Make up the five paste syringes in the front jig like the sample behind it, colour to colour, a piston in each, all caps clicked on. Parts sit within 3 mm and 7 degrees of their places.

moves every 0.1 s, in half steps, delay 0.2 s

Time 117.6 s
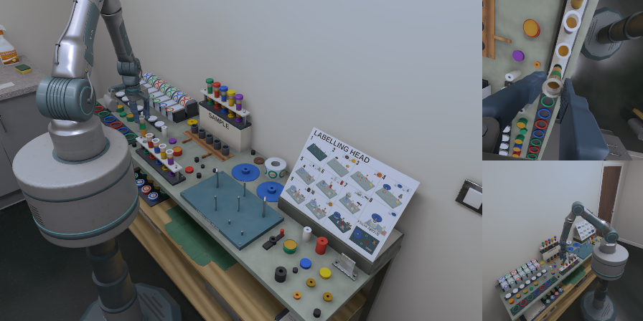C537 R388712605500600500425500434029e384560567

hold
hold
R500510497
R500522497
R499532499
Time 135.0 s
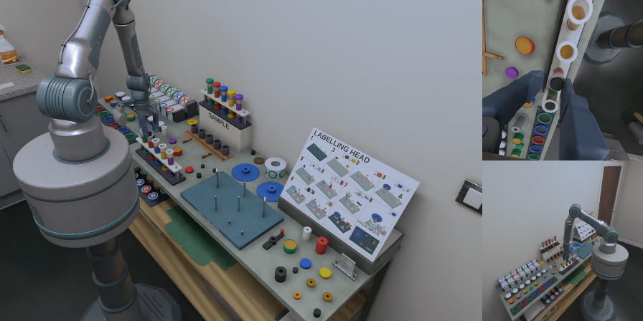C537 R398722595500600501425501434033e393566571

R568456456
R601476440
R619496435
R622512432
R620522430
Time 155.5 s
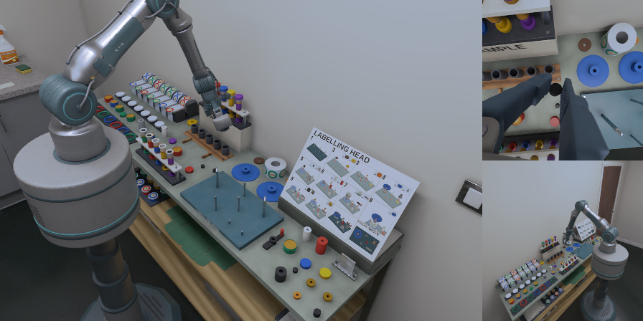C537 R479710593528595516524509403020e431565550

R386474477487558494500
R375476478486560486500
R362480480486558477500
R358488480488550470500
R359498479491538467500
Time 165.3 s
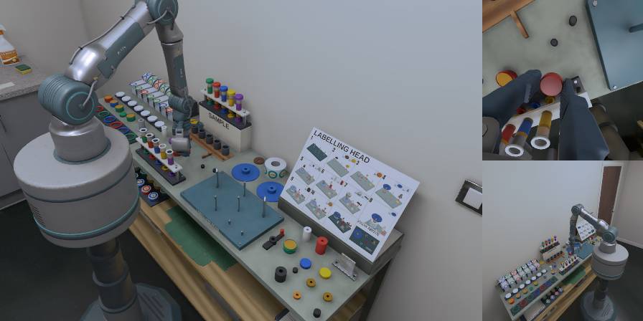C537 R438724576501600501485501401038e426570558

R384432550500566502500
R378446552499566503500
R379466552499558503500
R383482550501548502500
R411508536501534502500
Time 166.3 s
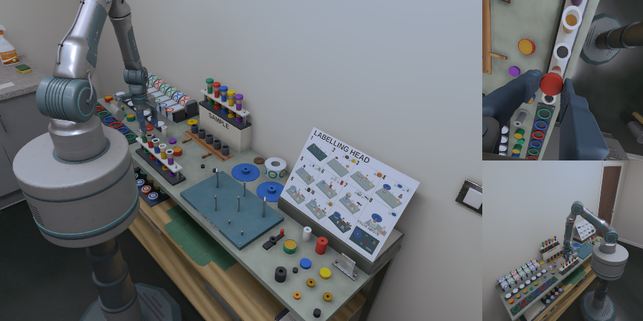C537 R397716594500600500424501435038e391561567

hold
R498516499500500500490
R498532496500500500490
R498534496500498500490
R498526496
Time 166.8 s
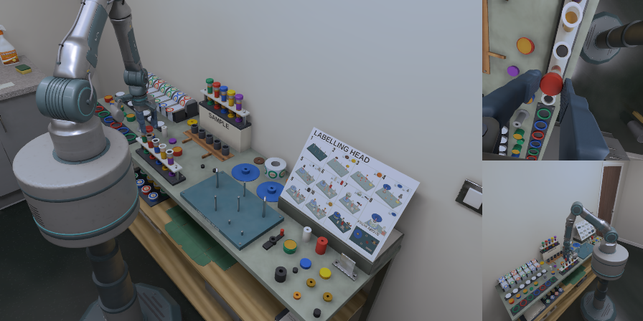C537 R397719593500600500425500434037e391564569

R500522497
R500522497
R500518497
R500518497
R500518497
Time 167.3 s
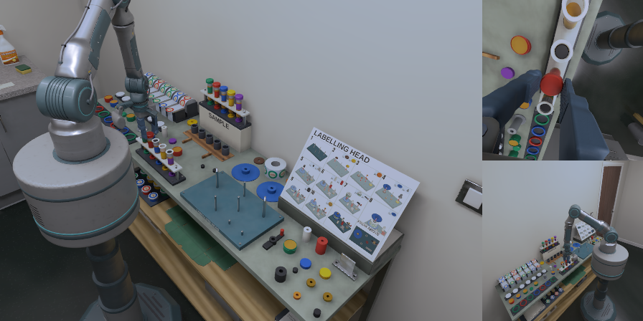C537 R397725594501600501425501434037e392568572

R500516497
R500508497
R498498496
R500496494
hold
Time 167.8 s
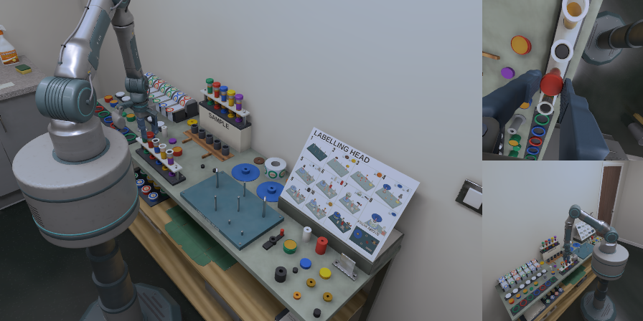C537 R397725594500600500425501434037e392568572

hold
hold
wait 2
R500496497
hold
hold
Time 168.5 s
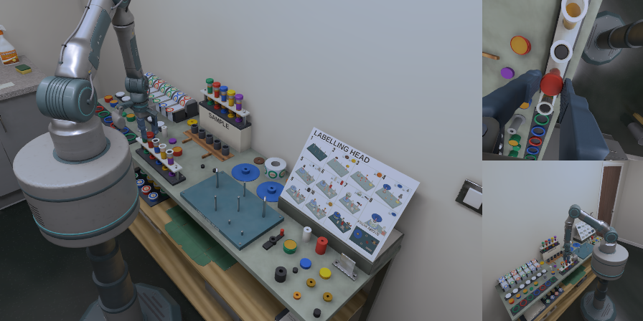C537 R397724593500600501425501434037e392568572

R500496497500500500513
hold
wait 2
R500492497
R500466494
R500440497
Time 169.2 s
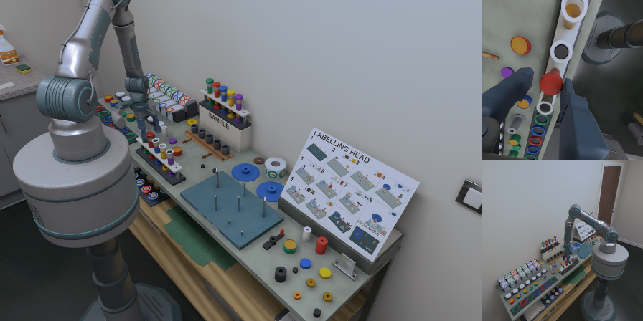C537 R397724593500600500425501434050e392567572

R509436514500492500500
R523454540500480500500
R544494573500464500500
R558532600500452500500
R563562606500442500500
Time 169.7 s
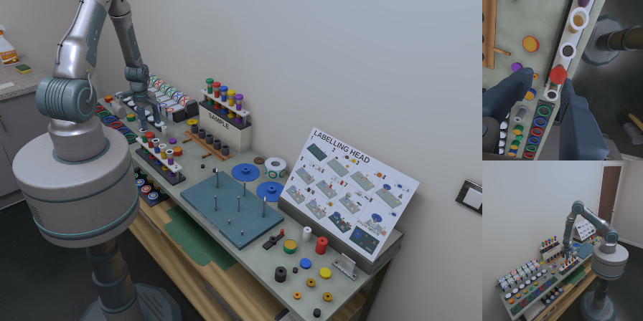C537 R401713602500600501436501424050e393561567

R559576600502438499500
R548596583502440499500
R540608564502446499500
R524600535504462499500
R510578514504478499500
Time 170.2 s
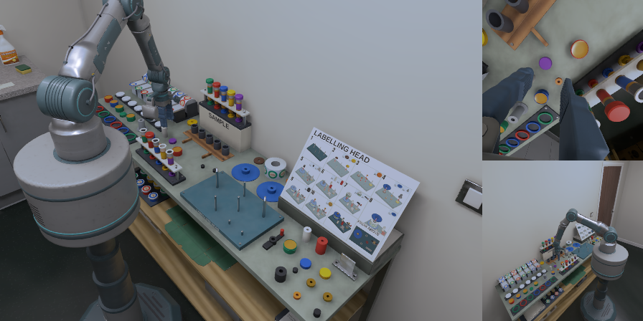C537 R416735627499600499483499401050e402589581

R500542502
R498512498502498498500
R500498496
R500498496
hold
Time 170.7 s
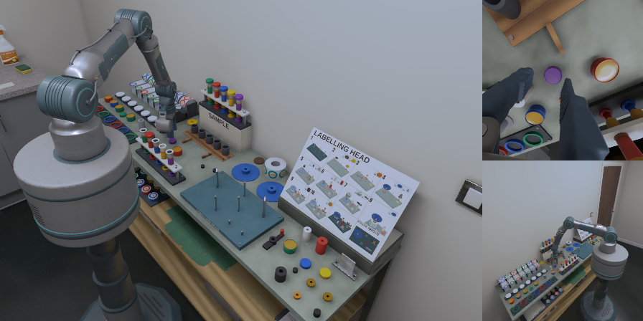C537 R417746629500600500494500400050e403599584

hold
hold
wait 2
R500514498
R500532500
R500546498
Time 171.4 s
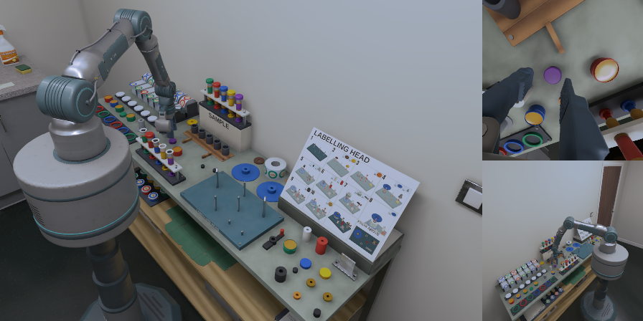C537 R417749629500600501493501400050e403600584

R500546498
R500532498
R500514502
R500502502
hold
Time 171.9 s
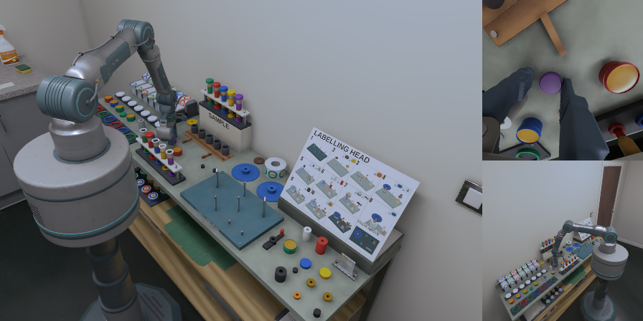C537 R417757630500600500493500400050e404610586

hold
hold
R500498498500500500485
hold
hold
hold
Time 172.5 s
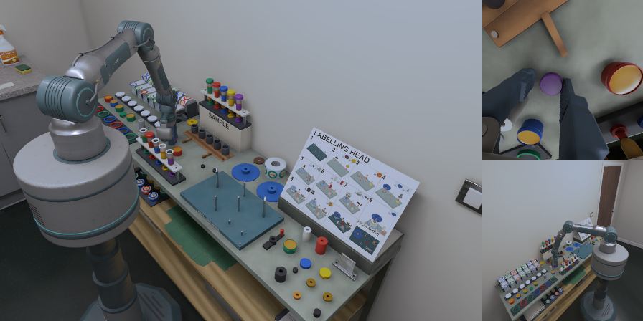C537 R417758630500600500493500400038e404610586

R500482496
R500456496502500500497
R500426498
R500406496500500500500
R500392494
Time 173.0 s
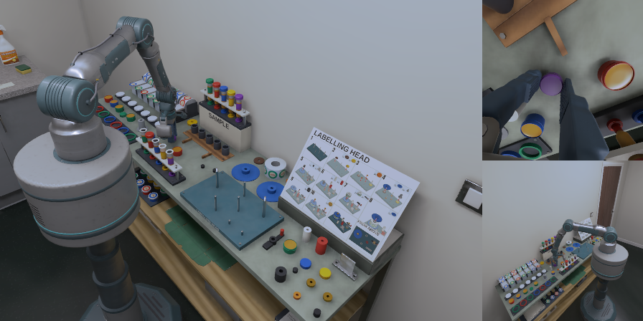C537 R417750630500600502493502400038e403602585

R501386490498504500500
R504394468498512500500
R507410431500522500500
R510428398500530500500
R513444381500538502500
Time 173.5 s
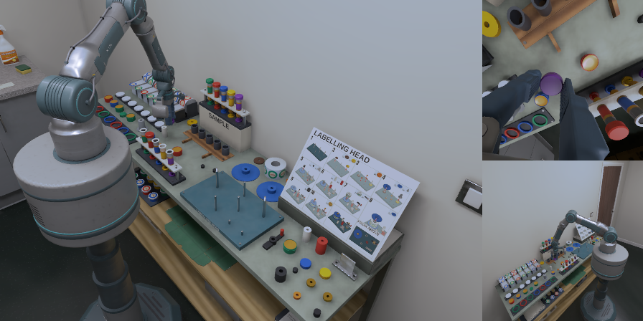C537 R418723623501600501485501401038e402577575

R514456374498544502500
R515462371498548501500
R513466368498548501500
R512472367498546501500
R512484371498540501500
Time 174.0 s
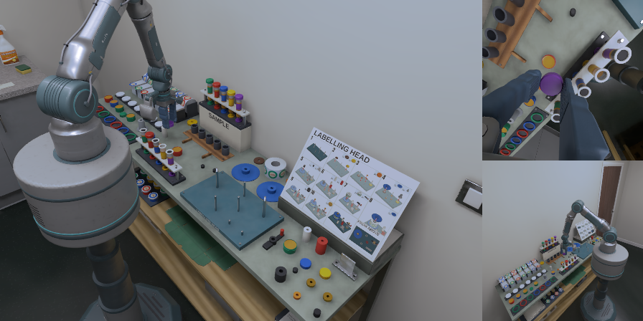C537 R421711591500600502448502415038e407558559

R514498376497534500500
R511516402497528500500
R506534439499518501500
R502536472499508501500
hold
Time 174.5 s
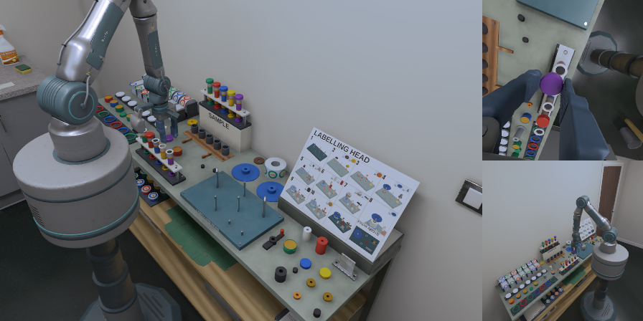C537 R424714563501600501425501434038e416555551

R498502496
R498498496500500500500
hold
R499508499500500500490
R497524497500500500490
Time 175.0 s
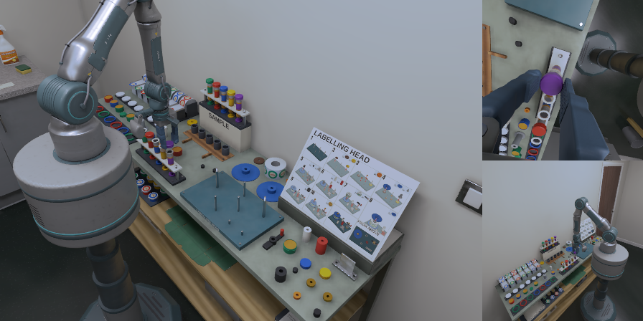C537 R424716562501600501425501434038e418558553

R497534497500500500490
R499530499
R500524497
R500522497
R500520497
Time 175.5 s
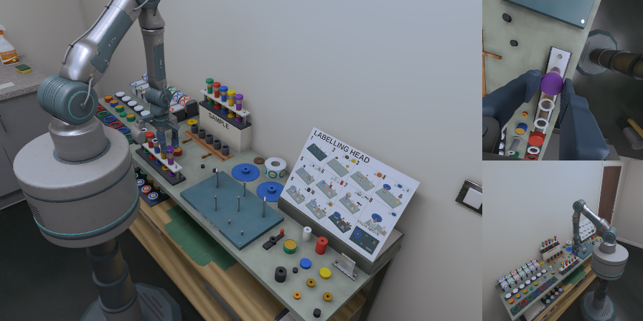C537 R424723562500600501425501434037e421564557

R499516499
R499518499
hold
R500512497
R500502497
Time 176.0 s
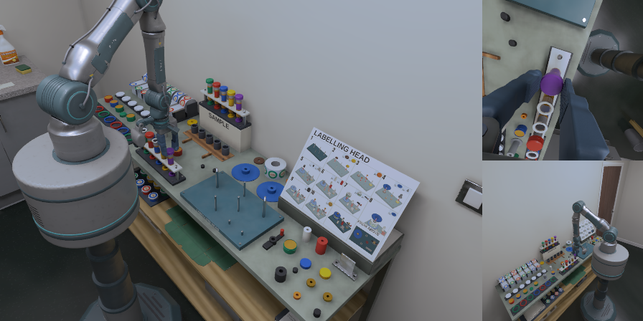C537 R424725562501600502425502434037e421566559

R498496496
hold
hold
hold
hold
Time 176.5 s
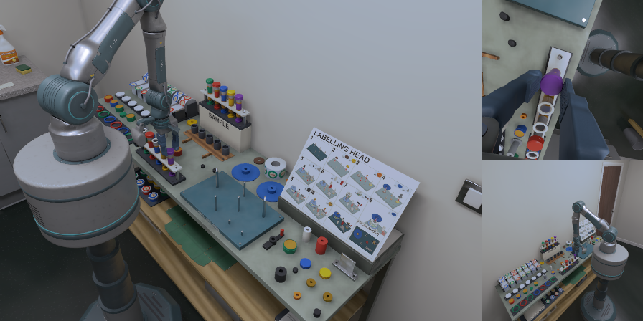C537 R424725562501600501425501434037e421566558

hold
R500496497500500500511
hold
hold
hold
R499494499
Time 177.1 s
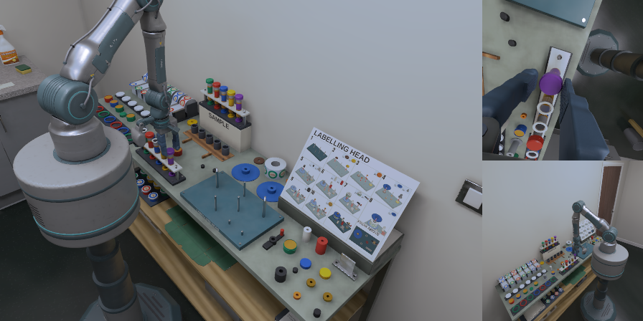C537 R424724562501600501425501434048e421566558

R500468494
R505440486
R524424460
R548426436500498500500
R571446413
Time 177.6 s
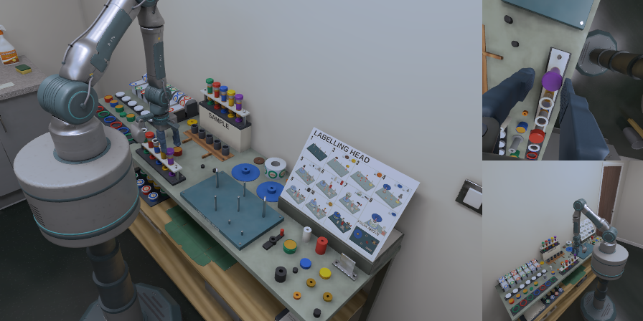C537 R425716560501600501425501434048e419556549

R585468399
R591486393499498501500
R589496392
R588504391500498500500
R589506392
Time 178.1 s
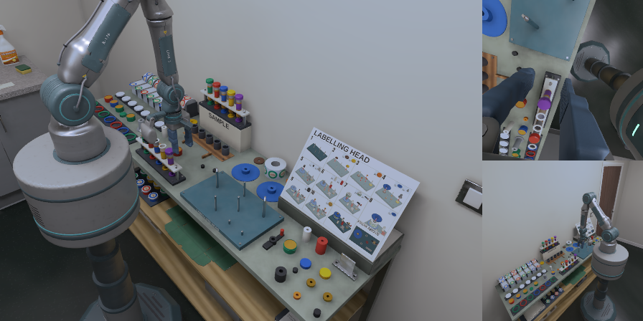C537 R445706536500600501426501433048e433549524

R589508392499498499500
R588508391499498499500
R589508391499498499500
R588508393499498499500
R588510393
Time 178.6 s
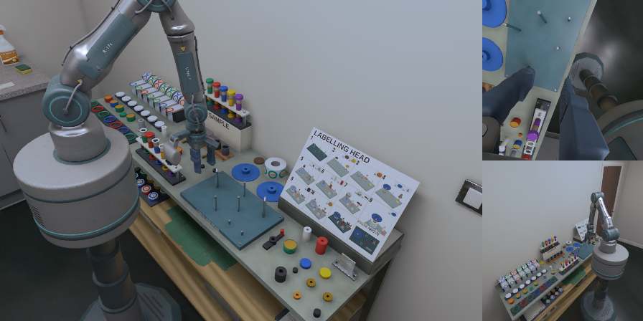C537 R469708508500600501427501431048e446553500

R587510392497498497500
R586508394497498497500
R582508399
R567506418
R549504439
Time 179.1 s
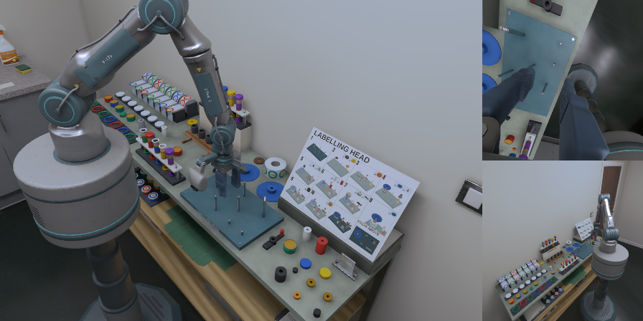C537 R495711477500600501429501430048e453561481

R525500469499498499500
R507500490
hold
hold
hold
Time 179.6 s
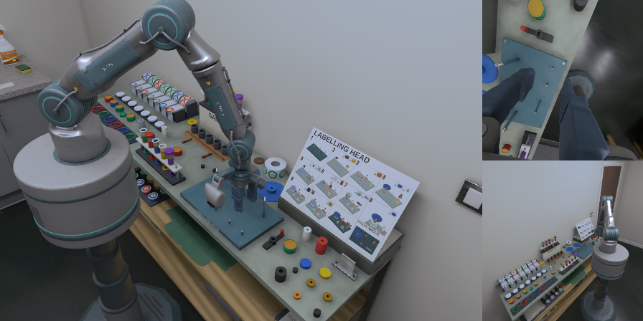C537 R502711469500600501429501429048e455565476

hold
hold
R496498501
hold
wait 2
B500497500
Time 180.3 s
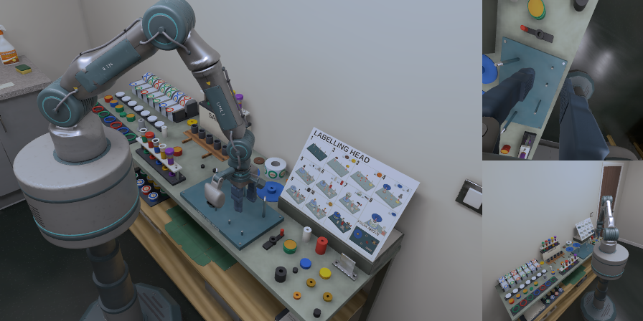C537 R502712469500600500429501429048e455565476

B499486500
B498472500
B497459499
B497451499
B497447499
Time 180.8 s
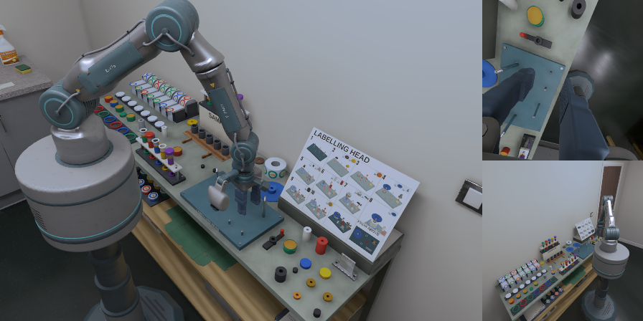C537 R510712459501600500429501430048e462565468

B497449500
B497456500
B498466499
B499480499
hold
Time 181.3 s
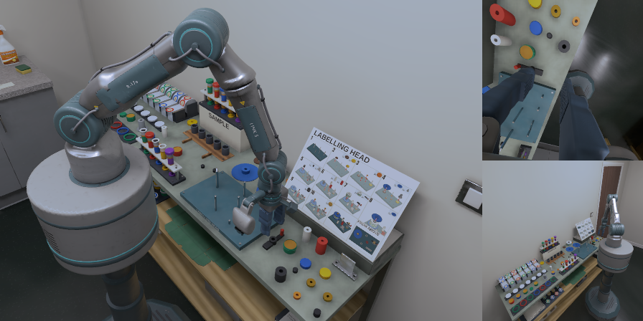C537 R525712442500600501429501430048e478564450

hold
hold
hold
hold
hold
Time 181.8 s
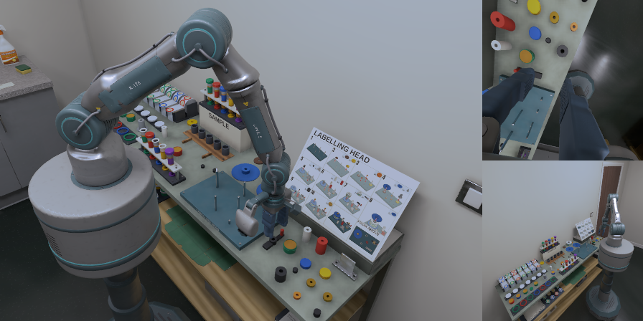C537 R525711441501600500429501430048e479564448

R496496501
hold
hold
hold
R513508482
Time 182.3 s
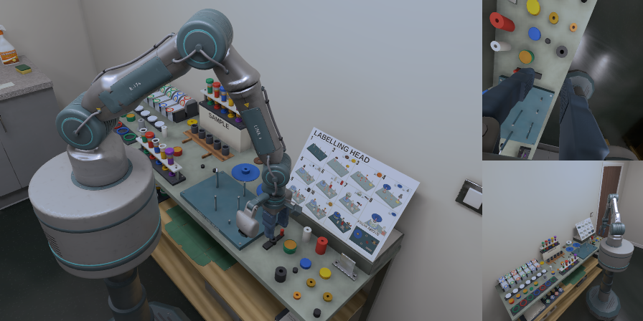C537 R525712441500600500429501430048e479564448

R531520460
R551534438
R562542424500498500500
R568546415
R570548414499498499500
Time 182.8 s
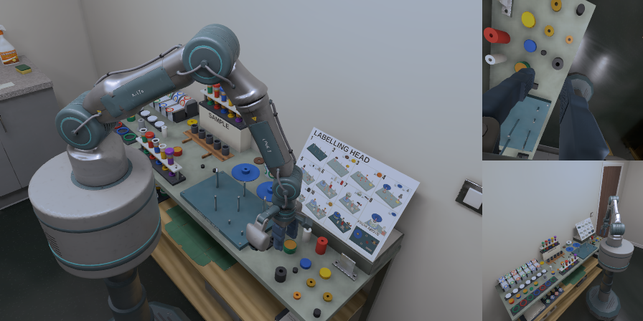C537 R536718429500600501429500429048e485575441

R570552414
R569556416500498497500
R563564425500498497500
R554570435
R534568457497498497500
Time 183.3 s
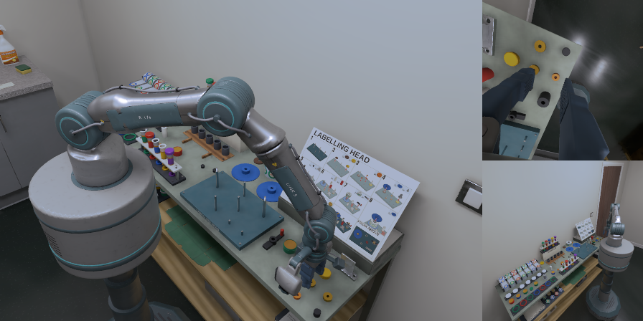C537 R556736405499600501431501428048e492602429

R515556478
R503530494
R500508500
hold
hold
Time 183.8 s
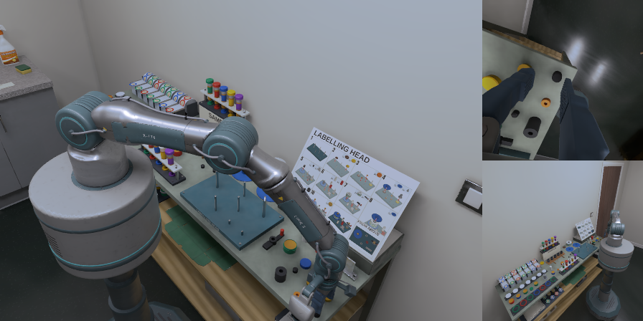C537 R560746401500600500431501427048e493618426

R496514501500500500485
R496532501
R496544501
R499542501
R500530503
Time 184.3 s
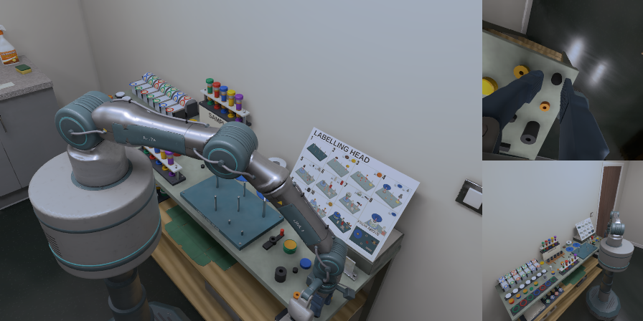C537 R560752401500600500431500427033e494624426

R501514504
R500502503
R499498501
hold
hold
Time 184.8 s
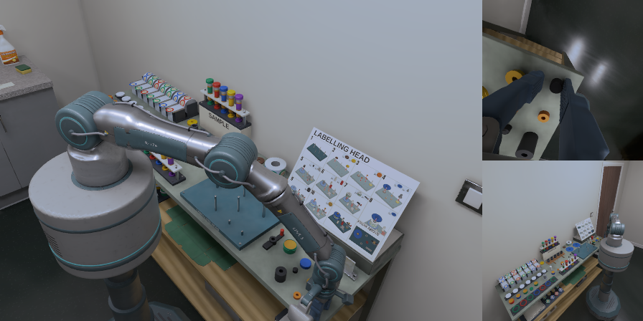C537 R561757401500600500431500427033e494629426

R497496500499500499485
hold
hold
hold
R493482504
R487456512
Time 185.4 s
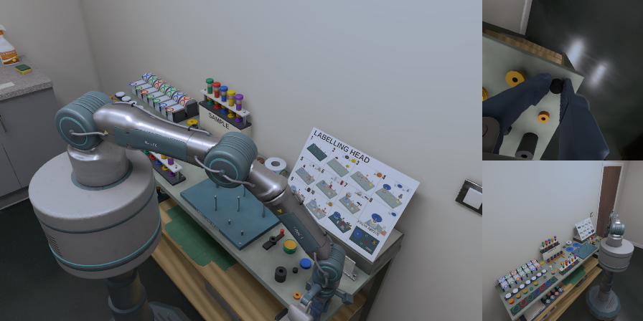C537 R561757401501600500431500427020e494629426

R469434534
R441430566500502500500
R422440590
R414452601
R410462605
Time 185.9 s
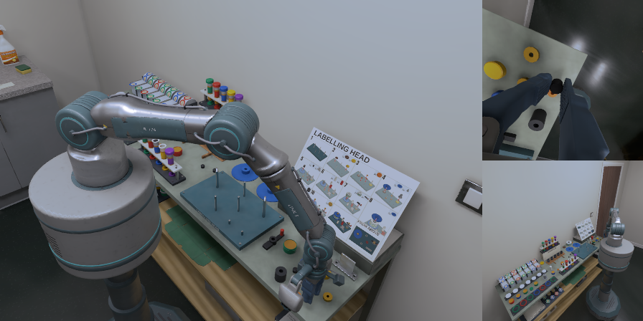C537 R550743414502600499431501428020e494604432

R407466605503502503500
R407470605
R408472606
R408472606
R408472606501502501500
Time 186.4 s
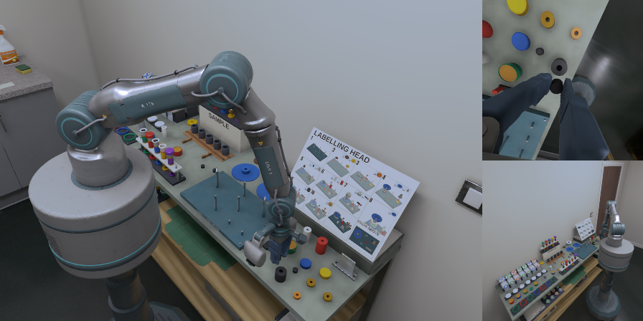C537 R527735442501600500430501429020e490583448

R410472608
R409472607501502501500
R409472607
R408474606501502501500
R410474605
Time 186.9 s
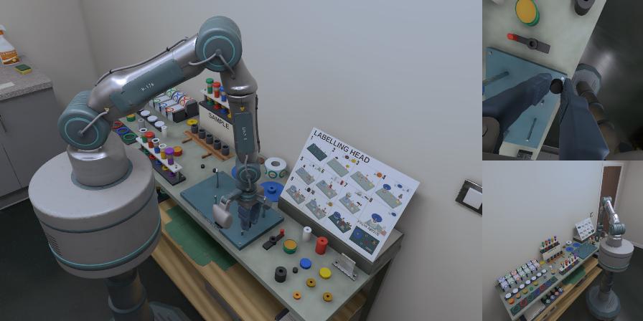C537 R501727473501600500429501430020e484570469

R413472603499502501500
R415472604
R414470606501502501500
R414470609
R415470610
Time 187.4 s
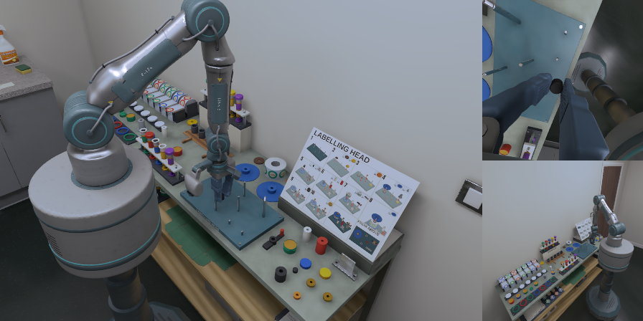C537 R479721498501600499427501431020e472563495

R412470610501502501500
R412468610
R413470610
R414468611501500501500
R415468612
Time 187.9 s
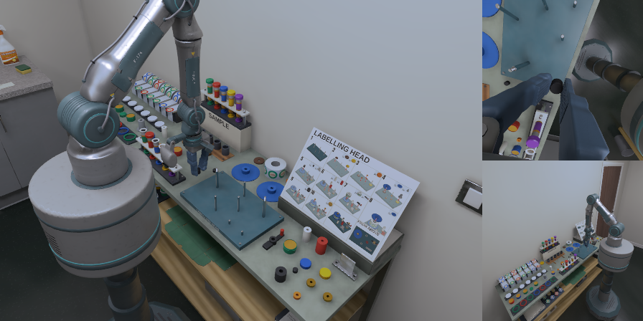C537 R453714528501600501426501432020e449556518

R414466614500502500500
R413470613
R410476610
R411486608
R412498606
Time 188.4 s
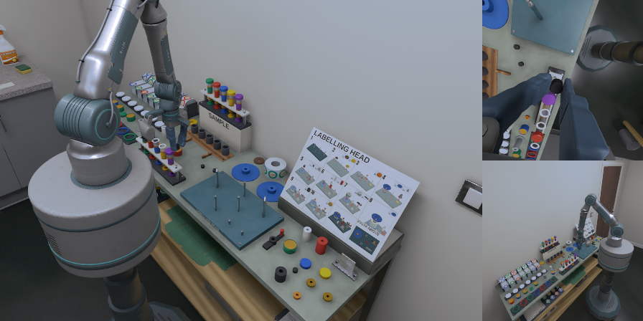C537 R432707554501600500425501433020e423552529

R424514590501502501500
R449534559
R476538530
R494522510
R499504501
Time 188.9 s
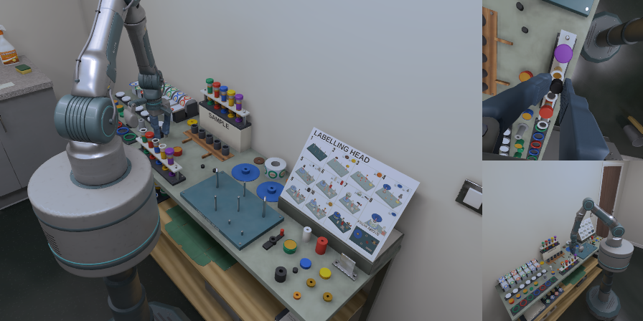C537 R416713574501600500425501434020e410560539

hold
hold
R499498499
hold
R501498496
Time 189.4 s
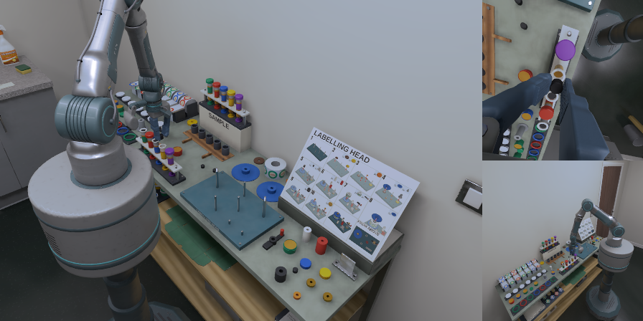C537 R416713574500600501425501434020e410561540

hold
hold
hold
R503518497
R504538496
R504540496
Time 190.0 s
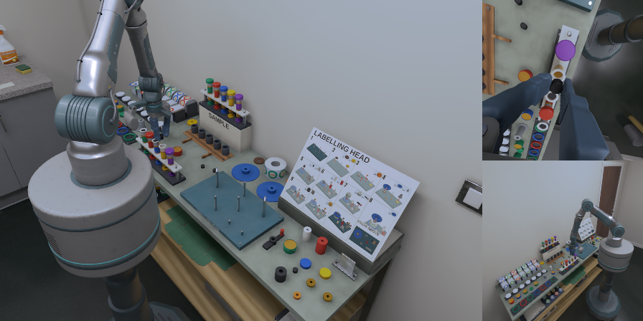C537 R416715574500600501425501434020e411562541

R503528497
R500516494
R498508496
hold
hold
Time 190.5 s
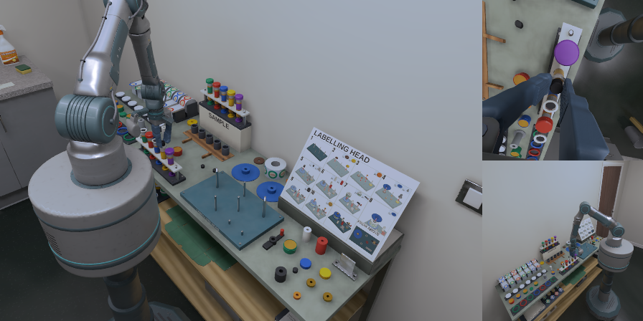C537 R417722574500600501425501434020e412568545

R500498497
hold
hold
hold
R501496496
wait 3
R500498497500500500530
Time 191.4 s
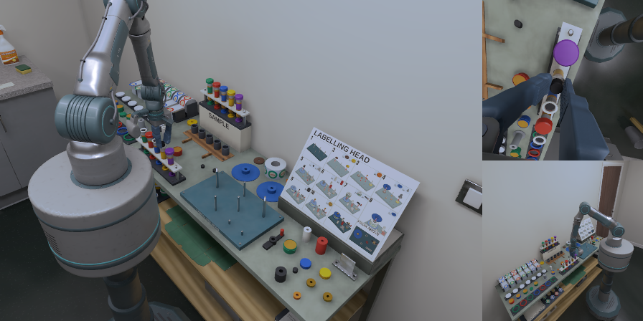C537 R417722574500600501425501434020e412568545

hold
hold
hold
hold
hold
R502482494501502501500
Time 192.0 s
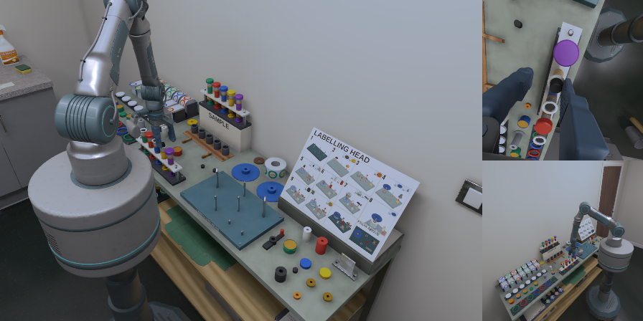C537 R417722574500600500425501434050e412568545

R506458487501504501500
R528448468500510500500
R558458445500516500500
R584476427500524500500
R597492416500530500500
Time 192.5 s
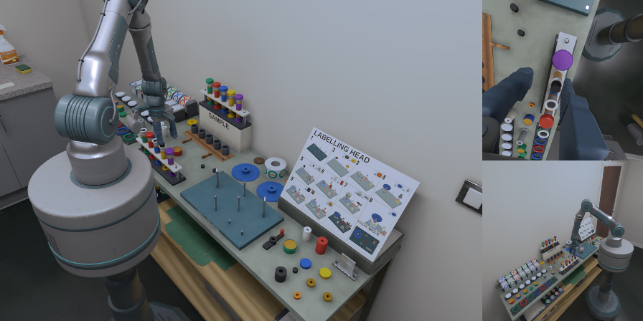C537 R425714566500600501419501441050e416560538

R602504412498534499500
R601512411498536499500
R601516411498540499500
R602516412500542500500
R603518411501544498500
